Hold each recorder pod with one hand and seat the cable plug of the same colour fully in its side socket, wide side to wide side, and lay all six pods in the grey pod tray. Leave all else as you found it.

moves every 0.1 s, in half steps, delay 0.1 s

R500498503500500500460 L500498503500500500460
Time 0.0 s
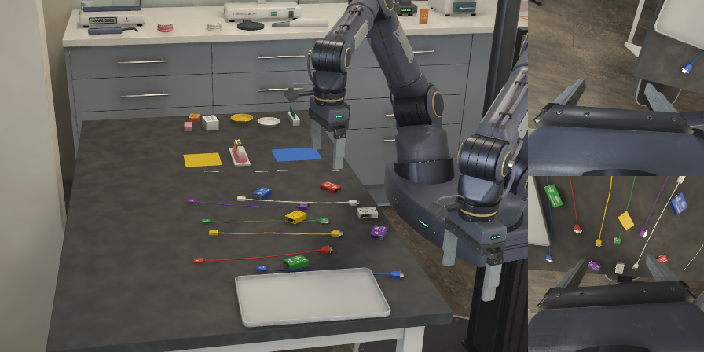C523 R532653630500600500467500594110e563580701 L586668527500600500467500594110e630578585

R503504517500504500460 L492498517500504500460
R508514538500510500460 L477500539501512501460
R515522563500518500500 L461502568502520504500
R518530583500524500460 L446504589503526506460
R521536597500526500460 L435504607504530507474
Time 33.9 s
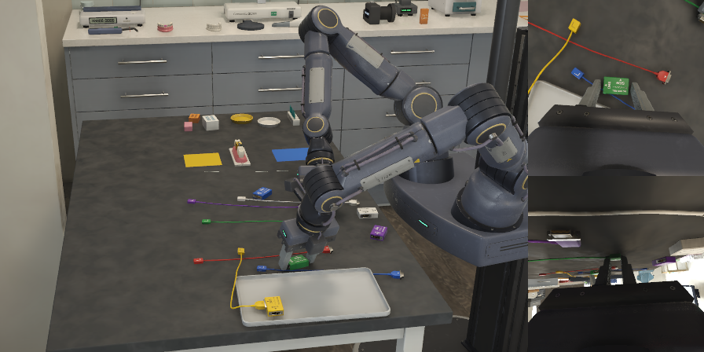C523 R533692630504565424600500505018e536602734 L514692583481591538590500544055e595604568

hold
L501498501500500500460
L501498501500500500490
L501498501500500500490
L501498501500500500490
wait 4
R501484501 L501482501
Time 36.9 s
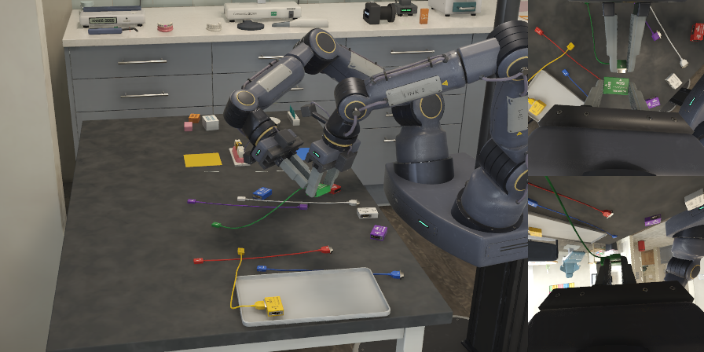C523 R522660611565554446564501577018e531610704 L526661605477594524572500570045e614580587

hold
hold
R504496498494496500500
R508494497491494497500
R510494495494496497500
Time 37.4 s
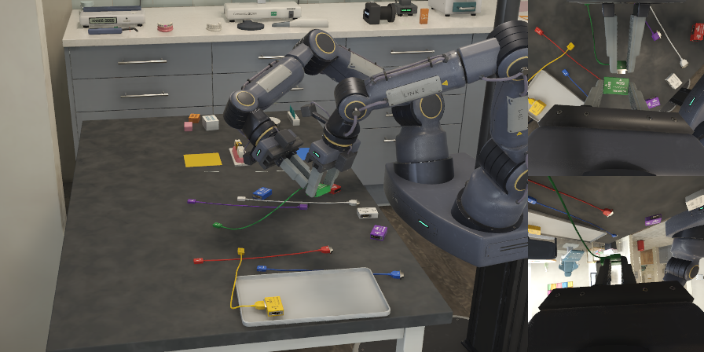C523 R523660611566551446562503578018e530612704 L526661605477594524572500570045e614580587

R507496496
R507496496 L500500503
R506498497
R507500498
R507504498
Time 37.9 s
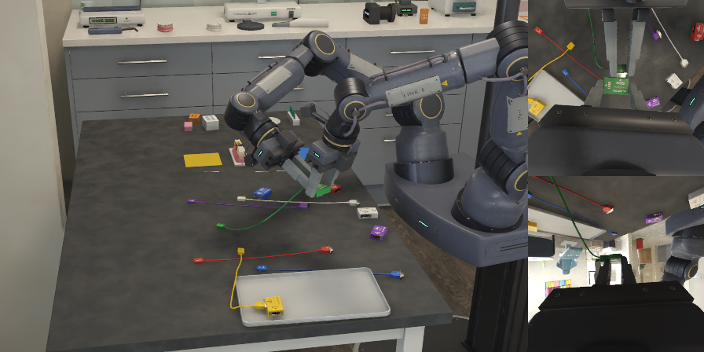C523 R524659610566551445562503578018e530612704 L526661605477594524572500570045e614580587

R506506497
R506508497
R504500496
R501494496
R500490494501502499500 L499494507500500503500
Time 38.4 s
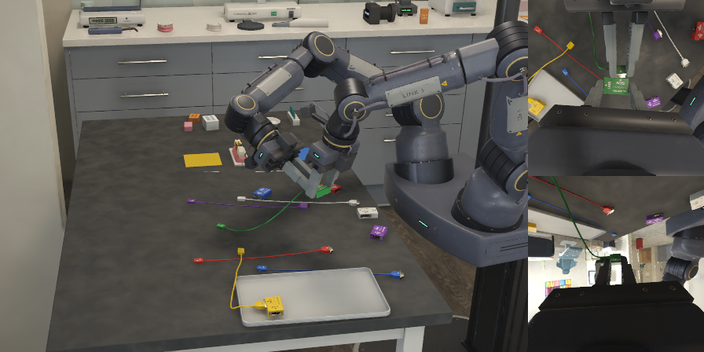C523 R524660609567551446562503579018e530612703 L526661604477594523571500570045e614580587

R498490493501504496500
R501494493501508496500 L500500508499502504500
R503498491500512497500
R507496493497514500500 L500500511503500500500
R510496495493514502500 L500500514507500496500
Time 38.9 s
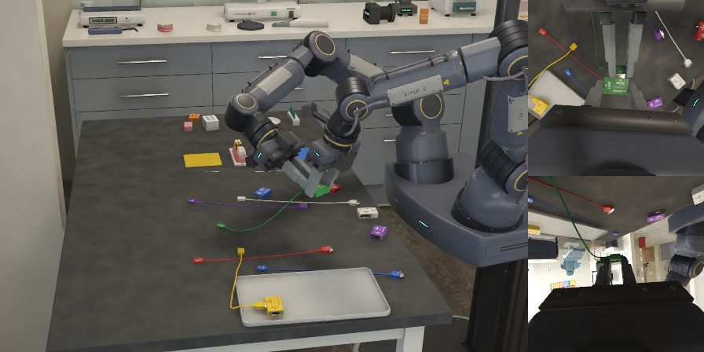C523 R524660609564551443566501575018e530611704 L526661604475594522571502570045e615580587

R516496498492512503500 L498500514510500495500
R518496498 L496500513
R518494495498504496500 L495498511502500504500
R520494491501502490500 L492496512497498509500
R522492488497502489500 L491498513
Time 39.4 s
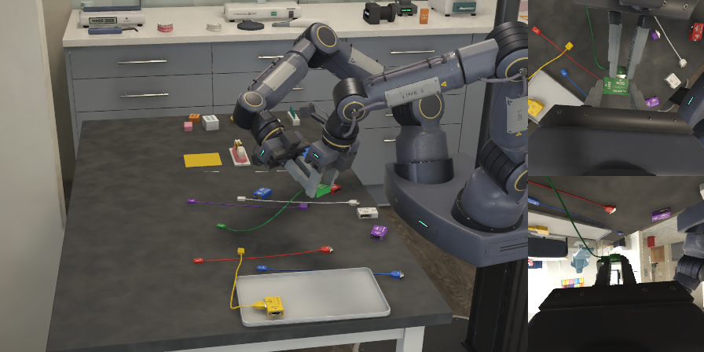C523 R524660609560550438572502570018e531608709 L526661605477594524572500570045e614580587

R524492484493500490500 L489498514503500506500
R525492485497500497500
R524494487503498503500 L489500514504498504500
R524492487499498501500
R522492485494498495500 L488500516504498504500
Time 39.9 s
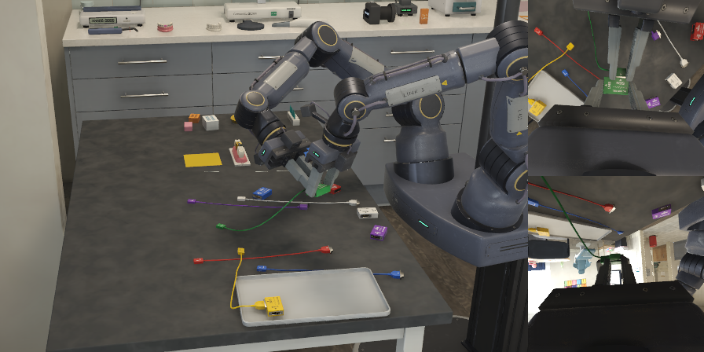C523 R525660609558552437573501569018e532607708 L526661605477594524572500570045e614580587

R521492487493498493500 L488498516
R519494488 L491498513
R513496495497498497500 L496498507503498503500
R503498503500498500500 L501498501500500500500
R500498503
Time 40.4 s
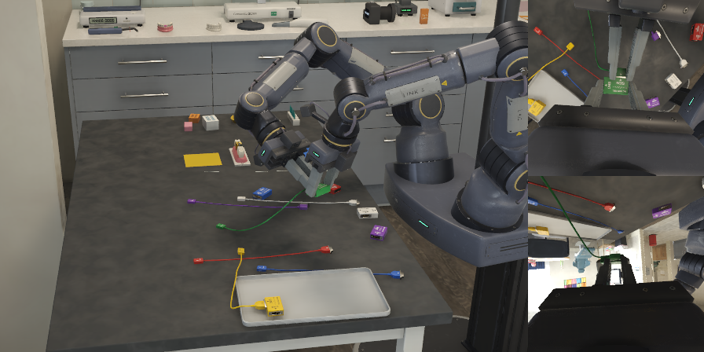C523 R525659609559550437572501569018e532607709 L526661605477594524572499570045e614580587

R501500501
hold
hold
R503498503500498500514
hold
hold
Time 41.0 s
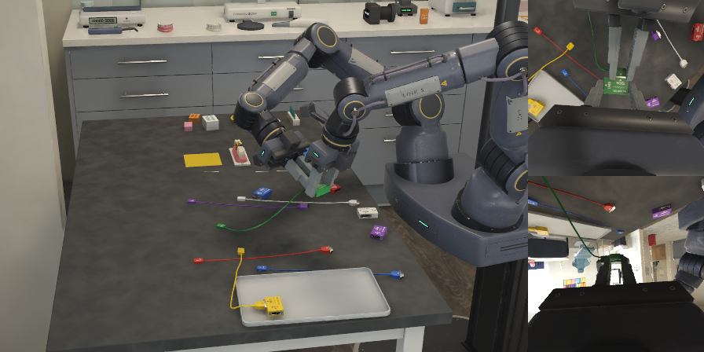C523 R525660609560550437572501570025e532608708 L526661605477594524572499570045e614580587

R501498501499500501500
R500496503
R492490512
R482484522503500503526 L503496500500496500500
R471478536509500514500 L498480490498484496500
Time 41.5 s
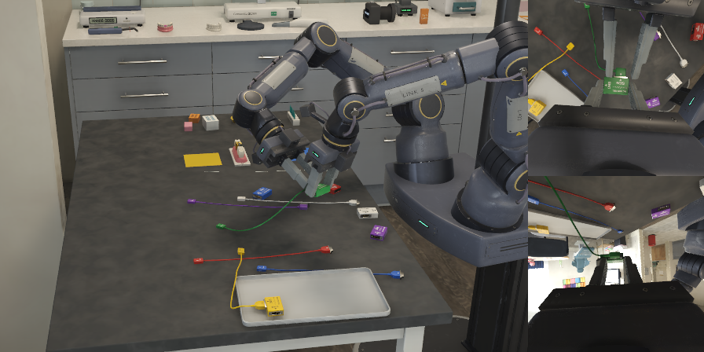C523 R523658611559551437572502570046e532607710 L526661605477594524571499570045e614580587

R466478548518500528500 L496460477497468489500
R471494560527500542500 L493438463495450485500
R477516569534498551500 L491422454494434483500
R480528574537496554500 L488416442491424483500
R478532573539496555500 L487422433490422485500
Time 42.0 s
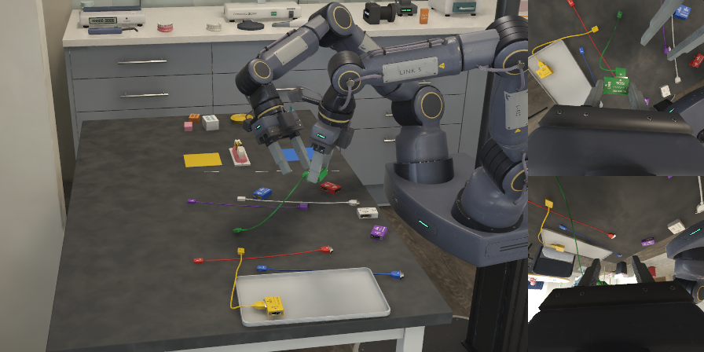C523 R515659627534582455568511572058e543592713 L524644594481598509529497596045e613578591

R480534571540496554500e552452503 L482438420488420489500
R484534570540496551500e549460497 L480458410486420492500
R485534571543494551500e549466489 L474486405486420495500
R485536571544494550500e547470479 L469516408484418499500
R482536571545494548500 L459548426483418503500
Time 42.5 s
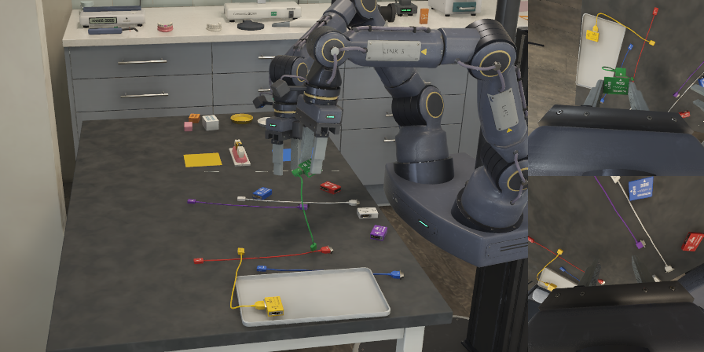C523 R510669646491599491559513580058e557581711 L517636570490599487456508589045e599582594

R482536571545494548500 L453572448480420506500
R484534567544494544500 L451586470479422511500e430542514
R485532560542496540500 L449594485478422515500
R483528547534498531500 L449598493478424518500
R484524534523498522500 L453598497477426522500
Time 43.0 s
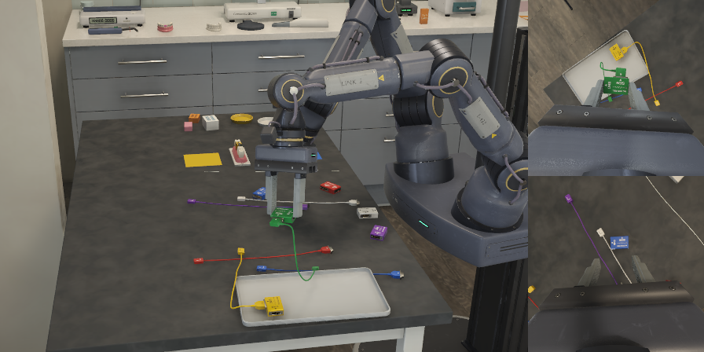C523 R505677662455586525552502585058e565579700 L504659561500594465407512534045e580594599

R485518522514500511500 L460594498475430523500
R491512513 L469590498477436522500
R493508507 L483570501486462515500
R495504506 L496552502495484509500
R499502504 L503532503
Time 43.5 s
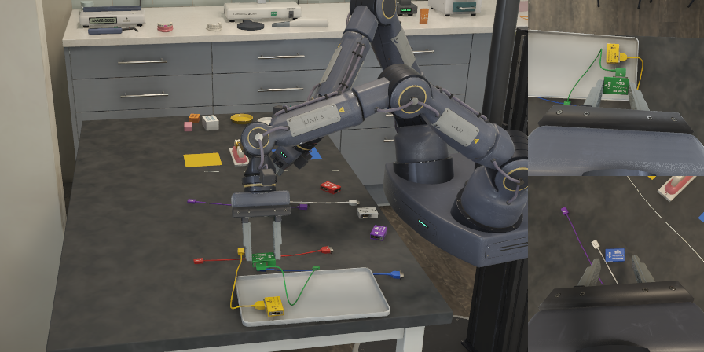C523 R502681666451582531552499585058e564581696 L496680561505587451401499489045e567606606

R500500503 L503522503
hold
hold
hold
R496512502499502501497 L501510501
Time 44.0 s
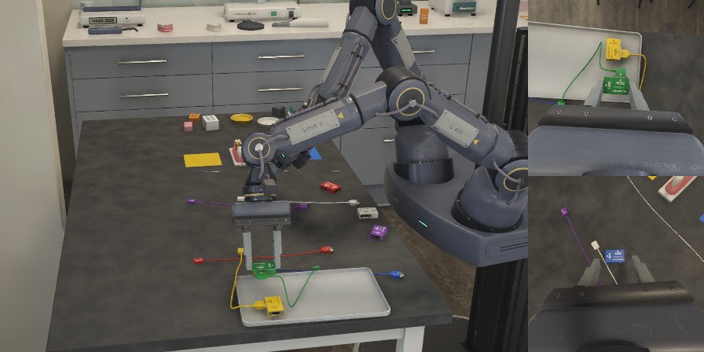C523 R501681666451582531552499585058e564581696 L497683561504587451401499489045e567607606

R492524503499506501500 L501520501
R486536506499508501500 L503530500
R485538508497506500500 L503530500
R489532509 L501524501
R493522507500502500500 L501516501
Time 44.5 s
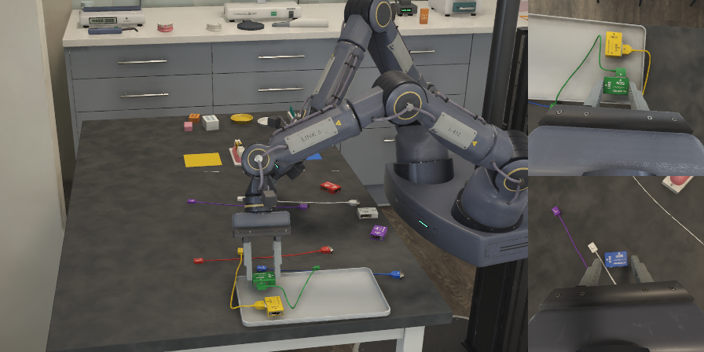C523 R498689667452582532556501583055e560585692 L497690561505587452401499489045e565609606

R497514506 L501510501
R497508503 L503506500
L501502501
R501500501
hold
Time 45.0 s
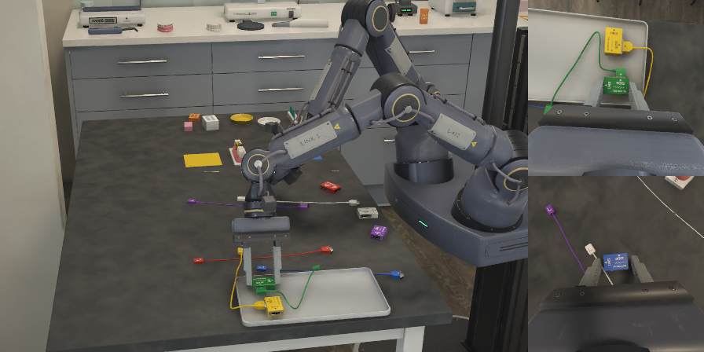C523 R497692668453582532557500582055e559586690 L497691561505587451401499489045e565610606

R501498501500500500460 L501500501500500500511
R501498501500500500460
R501498501500500500460
hold
R503500500500500500460
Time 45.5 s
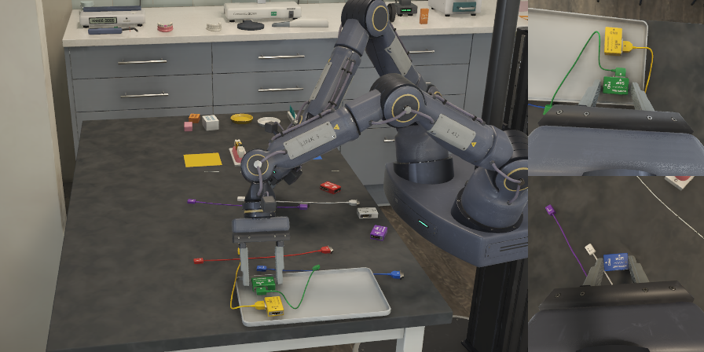C523 R497692668453582532557500582045e559586691 L496692561505587452401499489056e565610606

R503500500500500500490
R503500500500500500490
R501500501500500500490
hold
hold
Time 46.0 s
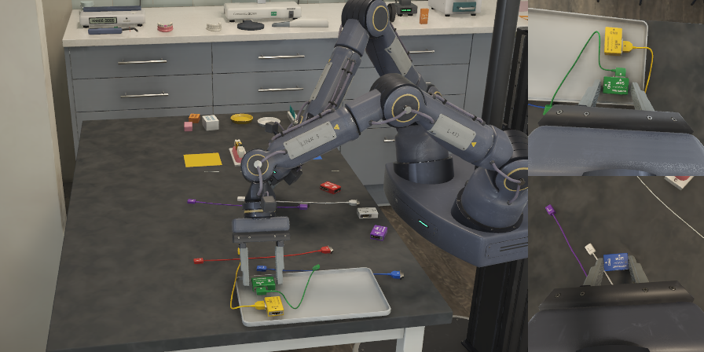C523 R497692668453582532557500582044e559586690 L496692561505587451401499489056e565610606

hold
hold
hold
hold
hold
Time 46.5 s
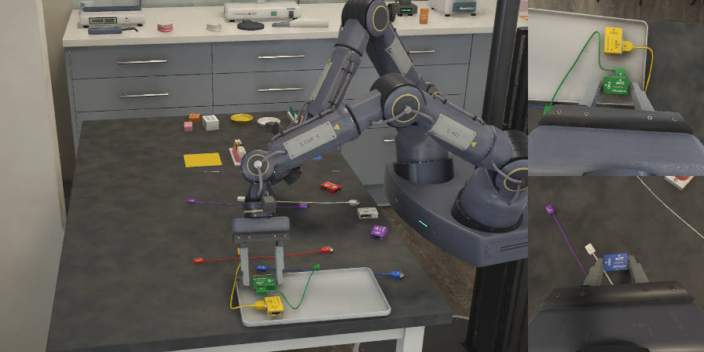C523 R497692668453582532557500582044e559586690 L496692561505587451401499489056e565610606

L503484500
L503466500501500499476
L501442501503510494500
L507430504508522486500
L541440509515538475500
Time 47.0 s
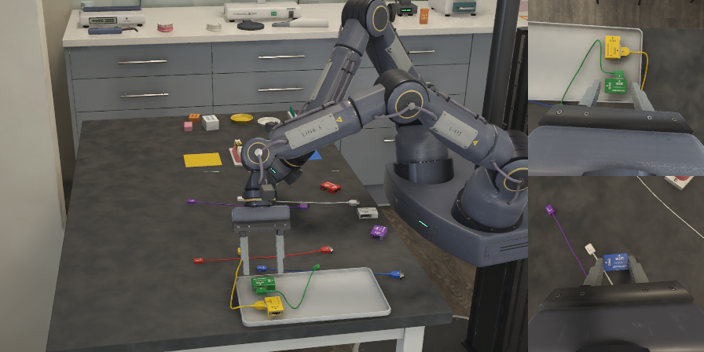C523 R497692668453582532557500582044e559586690 L497681561505588454400504496047e567606605

L578460513522554468500
L598478518526562467500
L604490521526564467500
L604496521527564468500
L607498521529566469500
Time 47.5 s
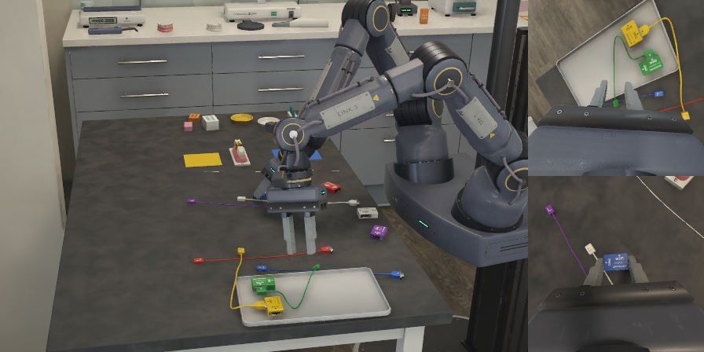C523 R497692668453582532557500582044e559586690 L521676565511594469419526552032e586590597

L607498521530566474500
L605500522530568476500
L605500522532568478500
L605502522532568481500
L601502521532564486500
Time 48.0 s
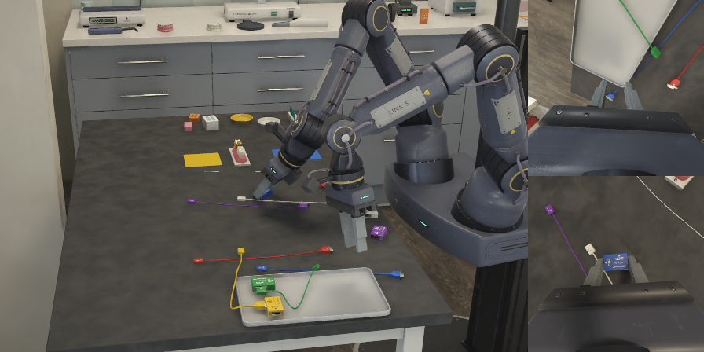C523 R497692668453582532557500582044e559586690 L548676570517598487470518594032e606581589

L593504518531560488500
L566512515524546492500
L540520510515532495500
L517520505508516497500
L506516503
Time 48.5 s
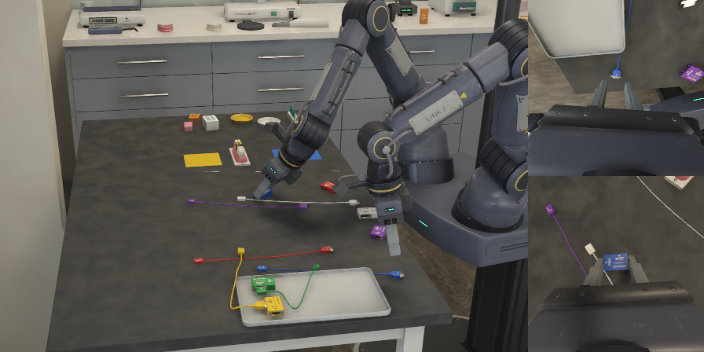C523 R497692668453582532557500582044e559586690 L563680573521598498508500600032e616580587

L499512501
L499510501
hold
L501502501
hold
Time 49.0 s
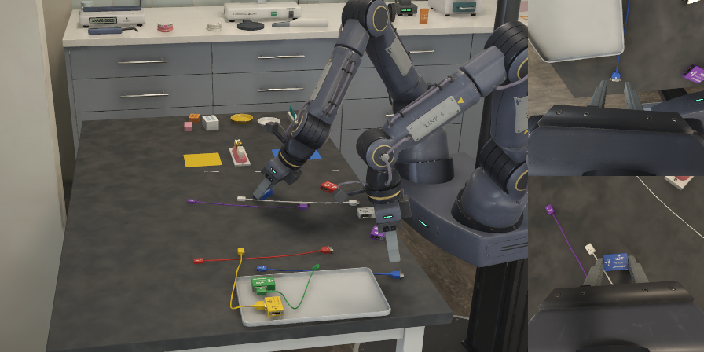C523 R497692668453582532557500582044e559586690 L563682573521598498508500600032e614580586

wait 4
L500498503
hold
L500498503
hold
hold
L496510502500502500491
L492526503
L497538503500502500500
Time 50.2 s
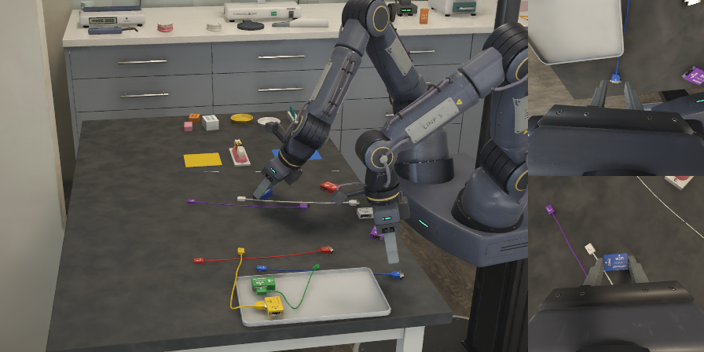C523 R497692668453582532557500582044e559586690 L562685573521598498509500600032e612581585

L507542501500502500500e485514483
L514534500
L514522500
L510514501
L507508501
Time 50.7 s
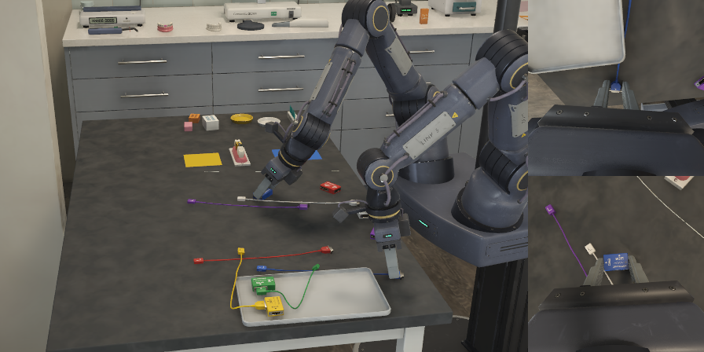C523 R497692668453582532557500582044e559586690 L564693573521598498510500600023e610584583

hold
hold
L501498501500500500478
hold
hold
hold
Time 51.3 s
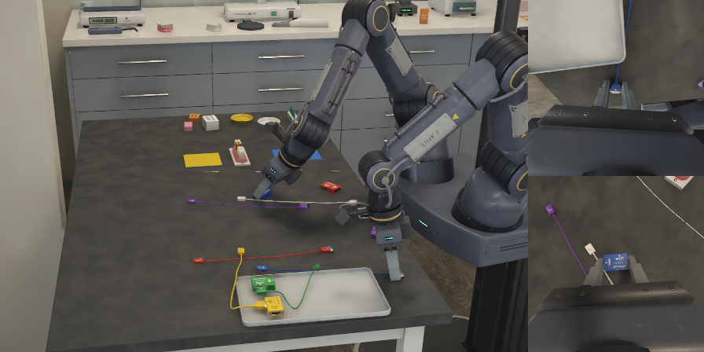C523 R497692668453582532557500582044e559586690 L564693573521598498510500600018e610584583

hold
hold
R501484501 L501482501
R501464501499498499500 L501464501
R501440499497490497500 L503438503497492503500
R504424493497478494500 L494422503496478504500
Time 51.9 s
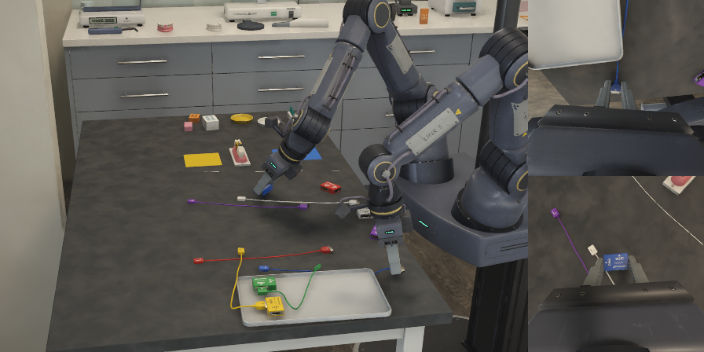C523 R497685667453583530554500584044e561583695 L564687573520598498508501600018e614581585

R516430454495458490500 L456418503496456507500
R530448413494442489500 L414428501495438509500
R535462387494434489500e499496521 L387442501493430510500
R537470384493432493500e492502512 L378454501495428511500
R539474383491432497500 L376460501495428511500
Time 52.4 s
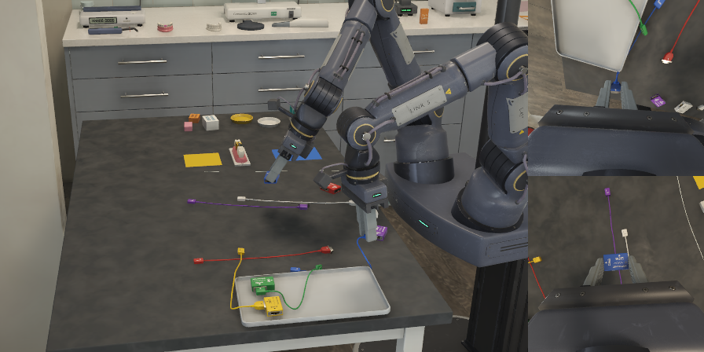C523 R504672645452588501506502600044e563579704 L542669573512599502455504589018e606582587

R537478384492434500500 L380464500496430510500
R539478383492434503500 L383466502499432510500
R539478383492432509500 L391468505500438508500
R539478386489434514500 L423476512499452507500
R539478383488434516500 L454484520500464506500
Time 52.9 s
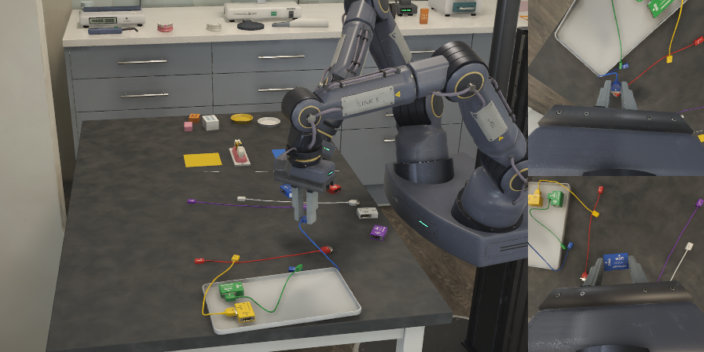C523 R514666614457584467447506585044e560582700 L513661574504600506413500550018e587592591

R538480387488438519500 L485492519500480503500
R529482399489446520500 L502498516500494503500
R519484416489458517500 L506500511
R505488439492472512500 L506500508
R496492463496484507500e477522487
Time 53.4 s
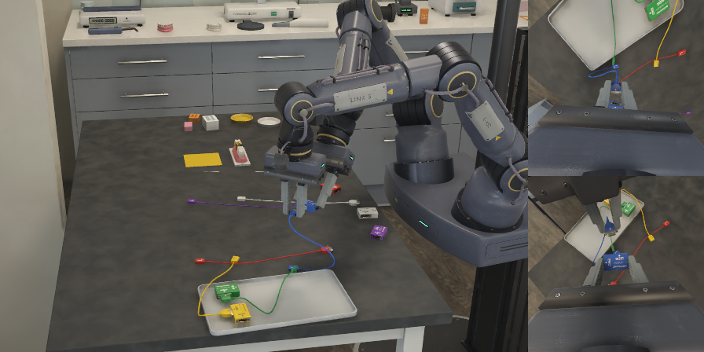C523 R520662589465574442415502553044e555588693 L512660577501600506409498542018e587591592

R495496482e483516492
R496496493 L503498503
R497498497
hold
R501498501
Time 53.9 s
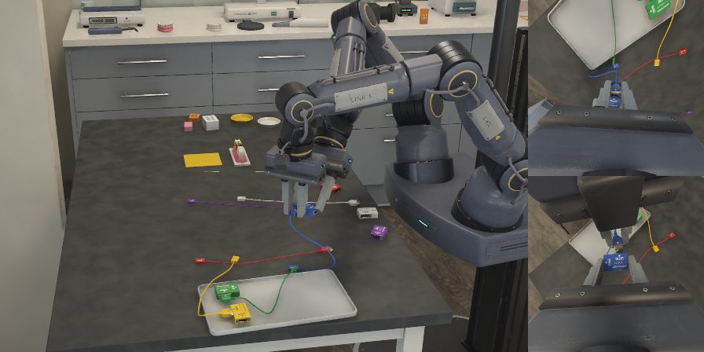C523 R519661585466573441414501551044e552590692 L512661577501600506409498542018e587591592

R501498501
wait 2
R501498501 L503498508
L505498513500498500500
L505496513
L505498510
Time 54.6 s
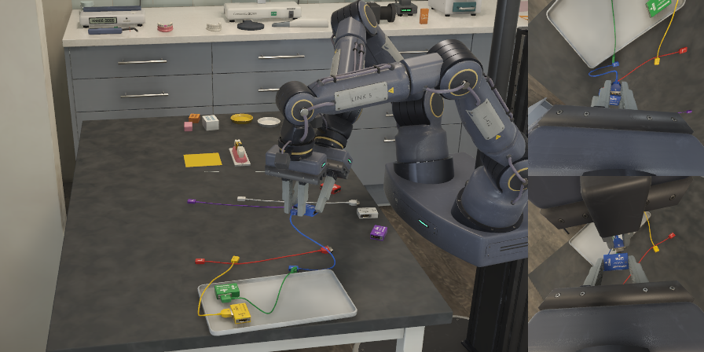C523 R519662585466573441414501551044e552590692 L513660579501600506409498542018e588590593

R501498501 L504500507
L504500507501500499500
R500496500 L503502506
L503506506
L503508503
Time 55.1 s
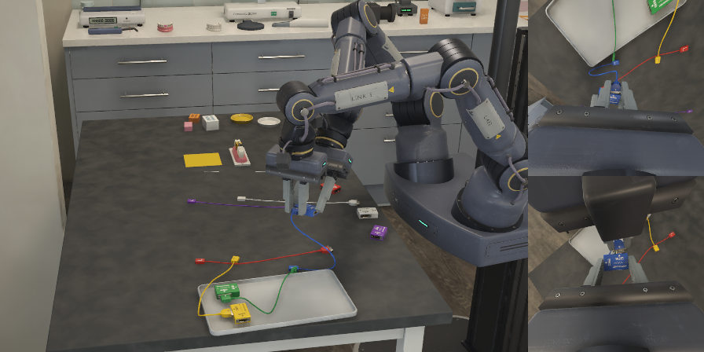C523 R519662585466574442414501551044e552590692 L513661580501600506409499542018e588590593

R499494499496500502500 L506508503
L507502501
R500494500 L509496503
R500494500497500500500 L511494502501504501500
R497496500496500499500 L511494502501506501500
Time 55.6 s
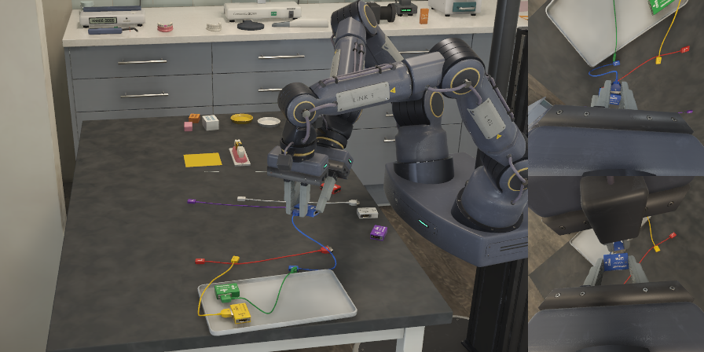C523 R519661585467573440414502551044e552590692 L514661579500600507409497542018e589589593

R494496500497500497500 L509498505503510500500
L507500507503514497500
R493498499500500503500 L505502510500516494500
R491498497500500508500 L505502513498514490500
R491496497502500510500 L502502518500508489500
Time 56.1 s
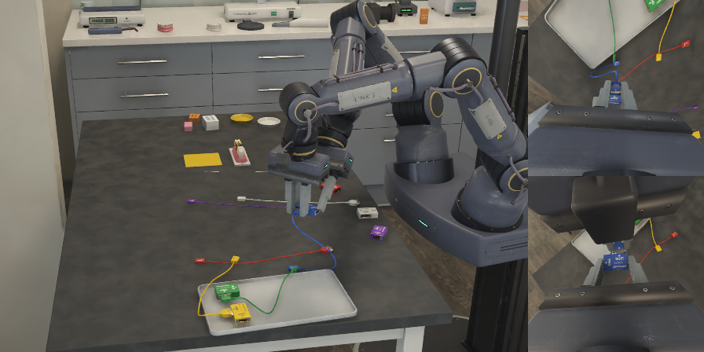C523 R519661585467573441414502551044e552590692 L513661579502600505413499549018e588590593

R493496496500500508500 L502504521501504490500
R494494492494498503500 L503504520506504497500
R495492490491496497500 L508504521510504501500
R495490487 L511504524513502498500
R492490485 L512506528513502493500
